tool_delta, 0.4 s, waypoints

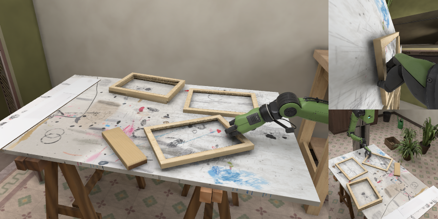R 265 528 823, -29 68 67, -89 6 -45, 12, tips 18 32 124, 21 58 124, 7 62 124, -11 43 56. Camera 546, 0 47 88, 100 0 0

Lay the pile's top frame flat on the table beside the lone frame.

R502500501501500499506t500496500i500504500m500504500r500499500
